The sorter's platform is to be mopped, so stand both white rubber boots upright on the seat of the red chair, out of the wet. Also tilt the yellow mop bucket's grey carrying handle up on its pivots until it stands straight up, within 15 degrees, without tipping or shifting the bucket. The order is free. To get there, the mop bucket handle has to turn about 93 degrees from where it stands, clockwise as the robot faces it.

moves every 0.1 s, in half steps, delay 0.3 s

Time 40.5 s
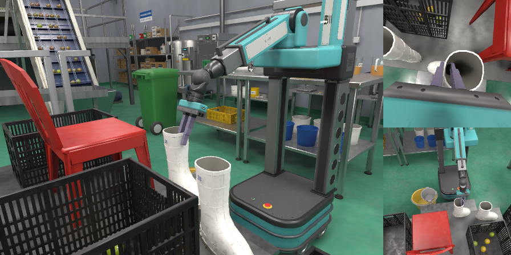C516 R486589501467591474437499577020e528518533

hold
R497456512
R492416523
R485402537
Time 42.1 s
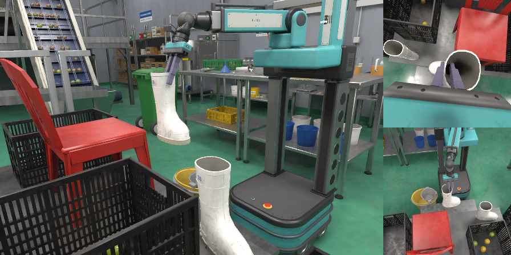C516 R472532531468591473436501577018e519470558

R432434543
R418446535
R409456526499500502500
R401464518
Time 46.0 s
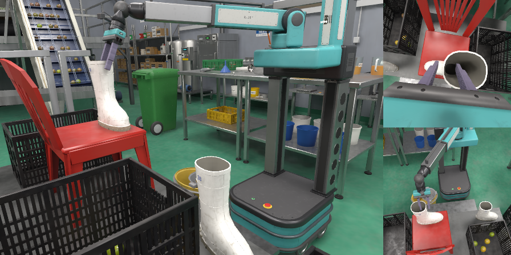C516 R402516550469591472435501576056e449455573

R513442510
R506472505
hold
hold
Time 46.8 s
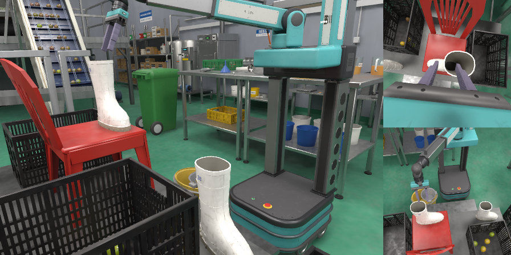C516 R406497554469591472435501576056e453438577

hold
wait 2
R528500473499502502500
R558502445497502505500
R577504430497504507500
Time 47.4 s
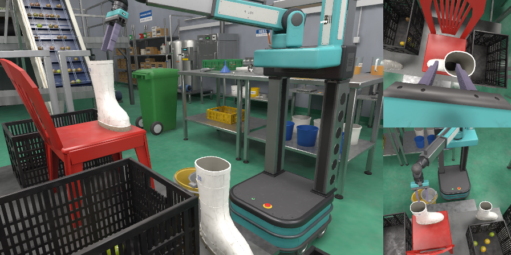C516 R406498554469591472435501576056e453438576

R581508425495504506500
R579512424496504505500
R579514424496502505500
R579520424496502505500
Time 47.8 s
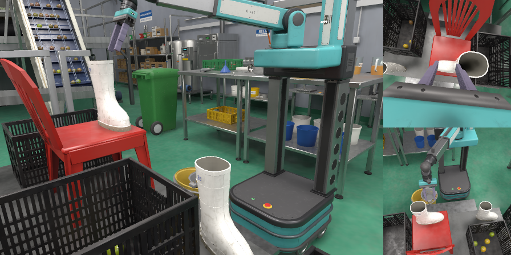C516 R419498542464589471437500578056e465440569

R578526426496504505500
R576534427497504505500
R576540427496502505500
R575544429496502505500
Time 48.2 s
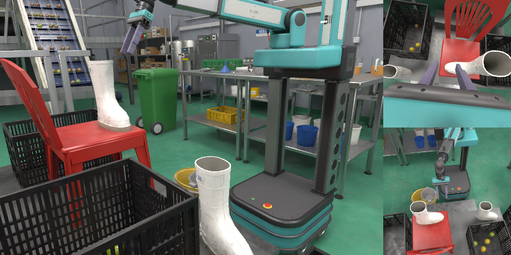C516 R436502526460587470439500579056e485445556

R574546431496502505500
R572548430496502505500
R571548432496502505500
R571552432496502505500
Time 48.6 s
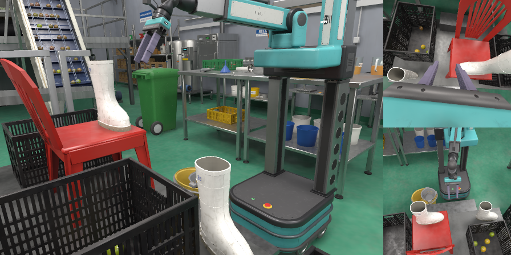C516 R452511510456584469441499581056e503454544

R570552433497502505500
R570552433497502505500
R571552432496502505500
R571554432497502503500
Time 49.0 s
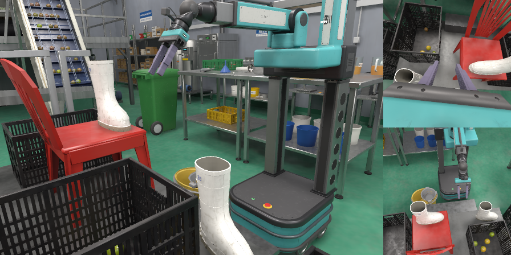C516 R468522495452581467443499582056e520464533

R570554433497502503500
R570554433496502505500
R570554433496502505500
R570554433496502505500
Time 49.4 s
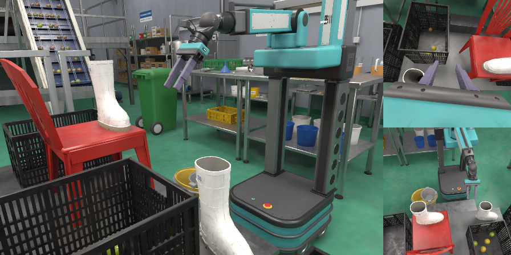C516 R483534480448579467445499583056e536475522

R570554433496502505500
R570554433497502503500
R569554433498502504500
R569556433498502504500
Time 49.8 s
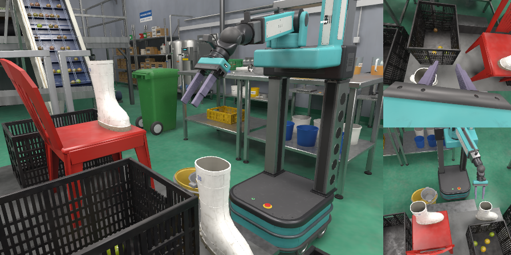C516 R498545466444575466446499584056e550487511

R568558434496502505500
R560566437496502505500
R547578442497502503500
R526584453
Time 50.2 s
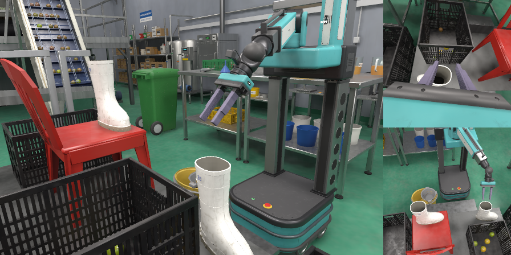C516 R513557451441573466448498585056e564499498

R509580467
R500550485500500500500
hold
hold
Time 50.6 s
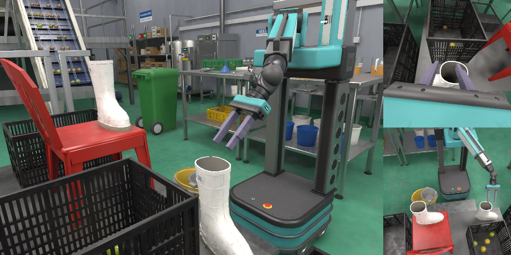C516 R522574440438571465449499586056e574514487

hold
hold
hold
R493532492
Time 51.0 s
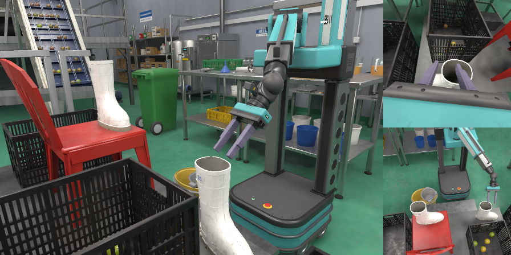C516 R522578439438571465450499586056e574520485

R484564486
R479578484
R480574486500502500500
R484562488
R488550492
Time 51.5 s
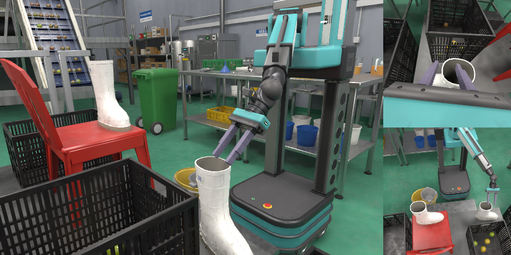C516 R520585437438571465449499586056e572526483

R493528497
hold
hold
R502498501500500500460
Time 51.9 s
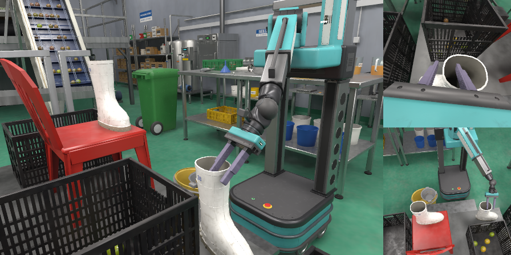C516 R516599435438571466450499587056e569538479

R500500500500500500460
R500500500500500500460
R500500500500500500460
R501500498500500500469
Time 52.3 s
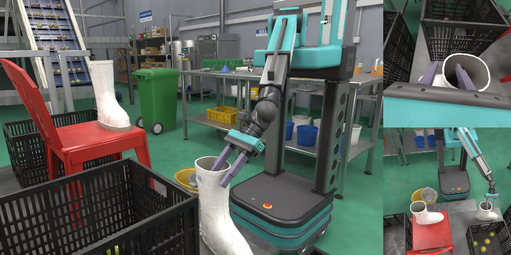C516 R516600435438571466450499587056e568539479

hold
hold
hold
hold
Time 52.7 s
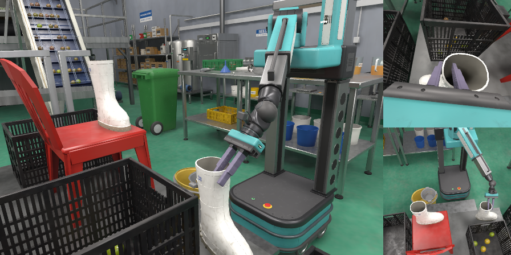C516 R516600435438571466450499587030e568539479

hold
hold
R499466502
R499432502
R500408500
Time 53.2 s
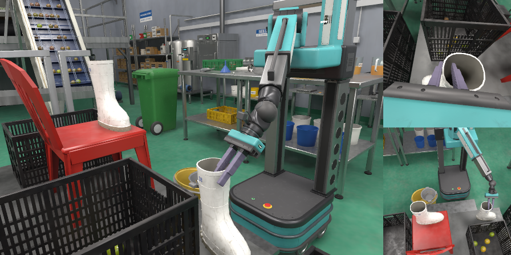C516 R516600434438571465450499587028e568539479

R502406501
R500436500
hold
hold
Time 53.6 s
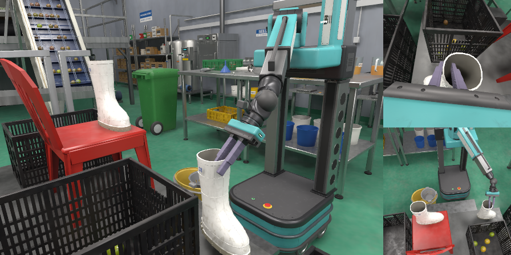C516 R516589435439571466450498587026e568529479

hold
R489458510500498500500
R474420519500496500500
R457406531500496500500
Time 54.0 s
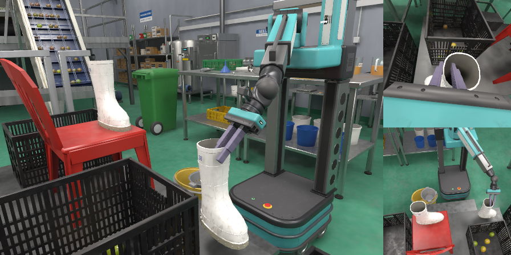C516 R516581435438570466450499587024e569523480

R446412537499496502500
R438418539498494504500
R435420540498494504500
R434422542498494504500
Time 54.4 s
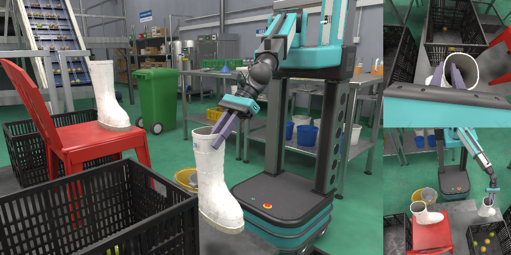C516 R511569438440572465448499586023e564511484

R434424542499494502500
R431424541499494502500
R430424538501496503500
R430426538500496504500
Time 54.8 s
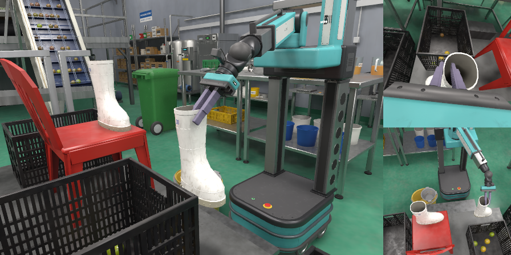C516 R497552447442571461444499583023e552497495

R430428538498496504500
R425430538499496502500
R423432537499496502500
R420434536498496504500
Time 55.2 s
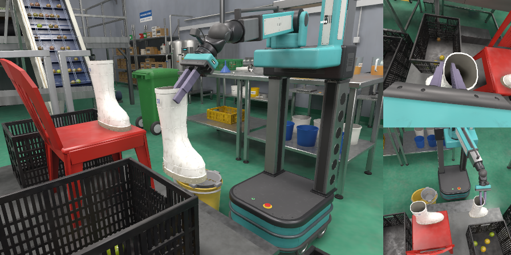C516 R482537455443571459440499580022e538484503

R417438537498496504500
R414442537
R413446537499498502500
R412452538499498502500
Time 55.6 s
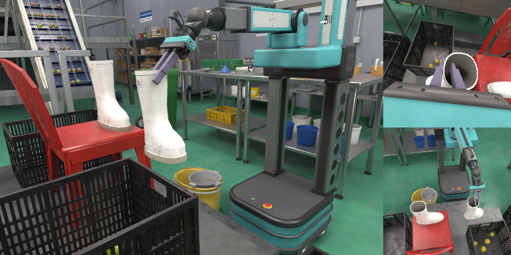C516 R466523463445571456437499578022e523472511

R410458542499498502500
R407466545
R406472547
R407480548501500503500
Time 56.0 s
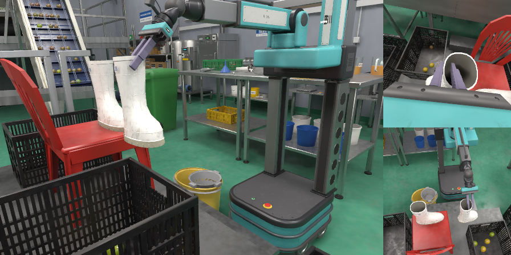C516 R447512471446571455435499576022e505463517

R408484550
R409486555500500500500
R410488557500500500500
R412488561
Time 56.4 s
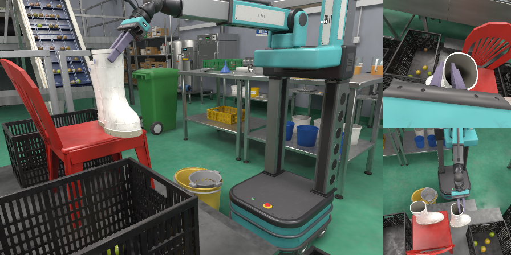C516 R426506481446571454435499576022e486459525

R415488564
R418488568
R419488570500502500500
R422490574499504502500
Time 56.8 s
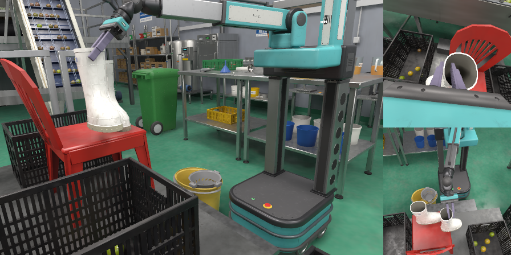C516 R406505493446571454434499575022e467457535

R425494576501504503500
R431510574502504501500
R438528566
R457542546500502500500
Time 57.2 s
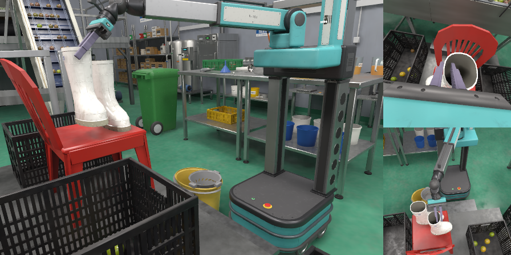C516 R388503508446571454435499576022e450456548

R474548528
R490542513500502500500
R497532507
R501516503
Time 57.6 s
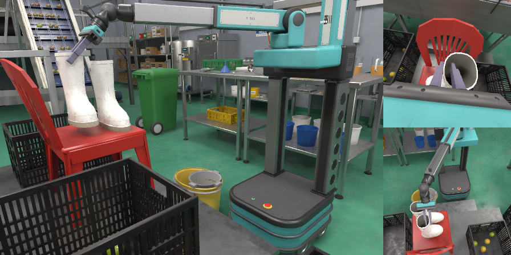C516 R375509522445570456436499577022e438461559

hold
hold
R502500501500500500534
hold
